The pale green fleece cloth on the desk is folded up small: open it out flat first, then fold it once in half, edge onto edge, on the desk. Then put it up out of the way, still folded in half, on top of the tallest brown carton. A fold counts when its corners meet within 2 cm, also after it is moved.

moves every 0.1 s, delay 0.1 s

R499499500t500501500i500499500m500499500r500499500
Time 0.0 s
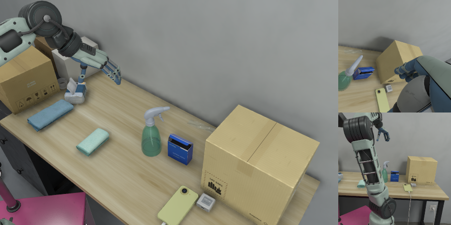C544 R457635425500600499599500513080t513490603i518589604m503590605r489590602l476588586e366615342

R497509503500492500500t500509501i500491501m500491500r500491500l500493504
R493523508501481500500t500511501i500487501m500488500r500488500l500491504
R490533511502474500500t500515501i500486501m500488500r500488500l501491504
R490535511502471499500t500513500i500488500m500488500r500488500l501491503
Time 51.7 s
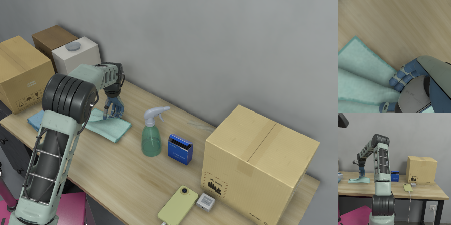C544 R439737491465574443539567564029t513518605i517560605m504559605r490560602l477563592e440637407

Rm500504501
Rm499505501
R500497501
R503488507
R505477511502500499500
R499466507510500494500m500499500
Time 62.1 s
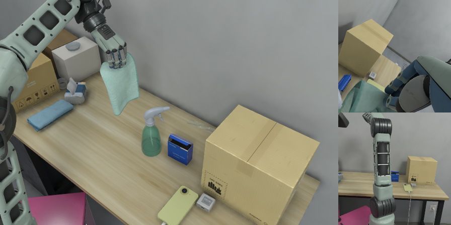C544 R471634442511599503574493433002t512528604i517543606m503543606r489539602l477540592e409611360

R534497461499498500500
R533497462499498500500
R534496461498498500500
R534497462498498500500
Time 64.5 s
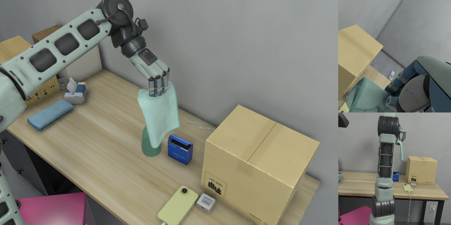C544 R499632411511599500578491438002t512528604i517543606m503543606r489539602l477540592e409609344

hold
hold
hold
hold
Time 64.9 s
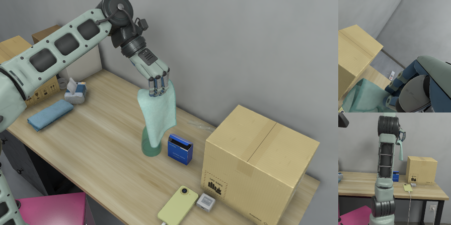C544 R499632411511599500578491438002t512528604i517543606m503543606r489539602l477540592e409609344

hold
hold
hold
hold
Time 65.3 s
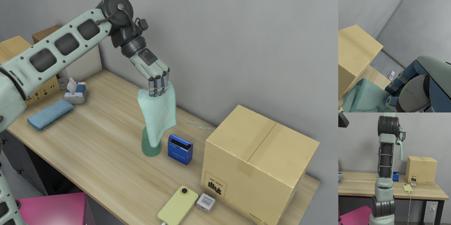C544 R499632411511599500578491438002t512528604i517543606m503543606r489539602l477540592e409609344

hold
hold
hold
R502499498
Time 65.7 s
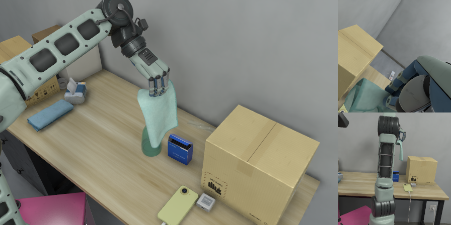C544 R499632411511599500578491438002t512528604i517543606m503543606r489539602l477540592e409609344

R517501486499500501500
R533504472
R541505465
R542505465499499500500
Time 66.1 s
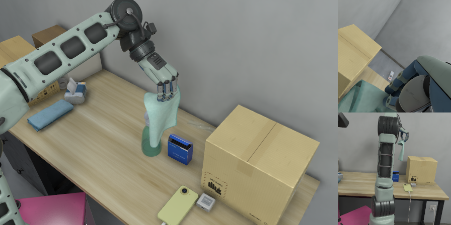C544 R507633405510599499578491438002t512528604i517543606m503543606r489539602l477540592e410609345

R542504465
R543504465
R542504466499500500500
R541505466
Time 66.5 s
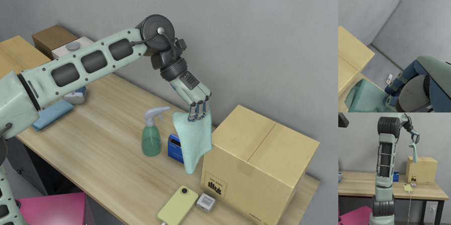C544 R525636390510600498579491439002t512528604i517543606m503543606r489539602l477540592e413610347

R542505466499500500500
R542504465
R541504466499500500500e523506520
R541504465e526508521
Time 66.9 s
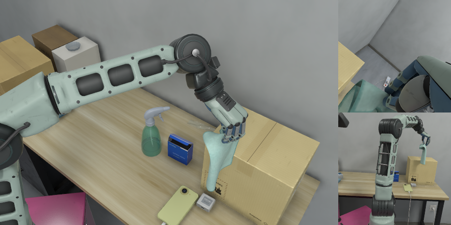C544 R544638375508600497579491439002t512528604i517543606m503543606r489539602l477540592e421611353

R542504467499500500500
R542504466499500500500
R542505468
R543505473499499500500
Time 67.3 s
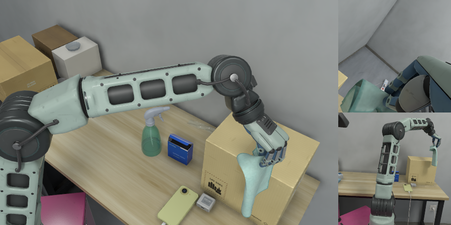C544 R563641360507600496579491439002t512528604i517543606m503543606r489539602l477540592e435615362

R545507487
R545509503
R539509520500500498500
R534508531
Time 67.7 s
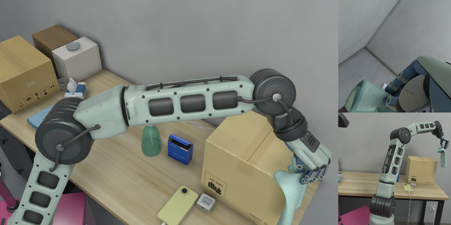C544 R583644354507600495580492440002t512528604i517543606m503543606r489539602l477540592e455624366

R530508539500500498500
R527509541
R516509542501500499500
R505511544502500500500
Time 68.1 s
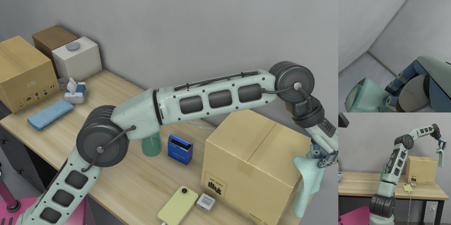C544 R597648369509599495579490440002t512528604i517543606m503543606r489539602l477540592e471635373

R490510541502500503500
R478511537503500505500
R470509532504500505500
R467509530504500505500
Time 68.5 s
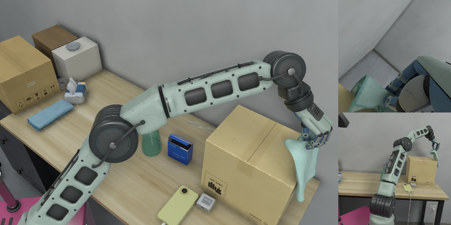C544 R594654387505600498579495439002t512528604i517543606m503543606r489539602l477540592e471638380

R467510529503500506500
R467509529503500506500
R468509528504500506500
R469510526504500507500
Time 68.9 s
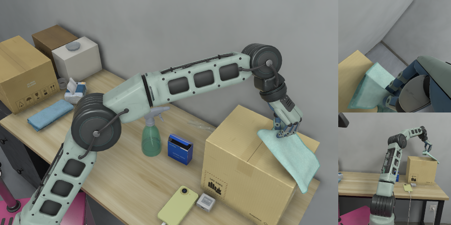C544 R580658400497600503579504439002t512528604i517543606m503543606r489539602l477540592e461633383

R474509522505500507500
R480508517506500508500
R483509513508499510500
R485510510509500512500
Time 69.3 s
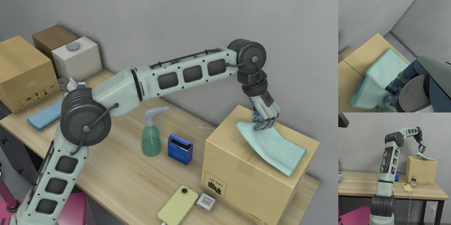C544 R569663410487599510578517440002t512528604i517543606m503543606r489539602l477540592e456630384

R490505506506500508500
hold
hold
R500499499500500501500
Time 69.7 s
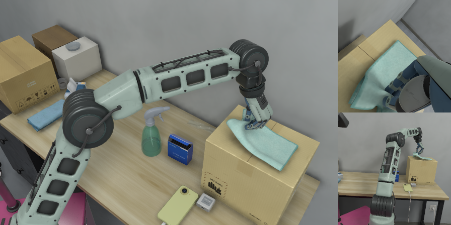C544 R564666414476595519576530442002t512528604i517543606m503543605r489538602l477540592e457631383

hold
R499499500
hold
hold
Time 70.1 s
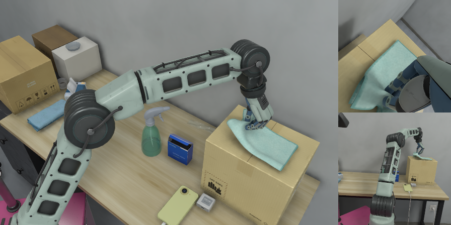C544 R565666414475595519576531442002t512528604i517543605m503543605r489538602l477540592e458631383

hold
Rt501507498i500498499m500501499r499505501l499504500
Rt501497500i501509501m500511500r499512501l498515501
Rt500491500i500516501m500514500r499519501l498520501
Rt500489500i500517499m500514499r500517499l501518500
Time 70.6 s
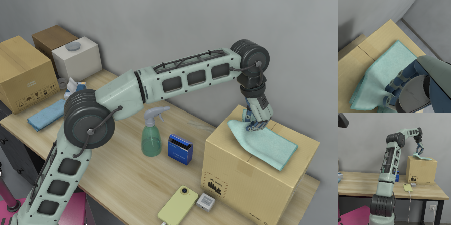C544 R565666414475595519576531442007t513528604i518547606m503549605r488546603l476548593e457631383

Rm500509500r501511499
Ri500505499r501506499
Rl500502499
hold
